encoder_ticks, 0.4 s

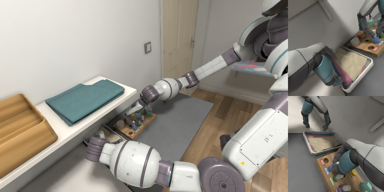R joints 70 8 -60 88 16 -78 49, 775 164 96, 5 1 -100, 98 20 5, 5, tips 22 43 153, 30 67 154, 5 70 155. L joints 66 39 -29 64 82 -59 -48, 885 377 95, 15 -14 -98, -71 67 -20, 74, tips 21 -10 153, 30 -105 155, 5 -105 154. Torso joints 483. Base. Camera 474 752 755, 27 -78 -57, -96 -27 -9
2848,2143,1369,3044,2225,1157,2603,5,22,43,153,30,67,154,5,70,155,2796,2497,1716,2779,2981,1376,1503,74,21,-10,153,30,-105,155,5,-105,154,483,0,0,2048

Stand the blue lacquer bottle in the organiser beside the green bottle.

2843,2143,1367,3038,2220,1166,2603,0,21,50,152,30,66,154,6,65,153,2796,2497,1716,2779,2981,1376,1503,75,21,-10,153,30,-105,155,5,-105,154,483,0,0,2048
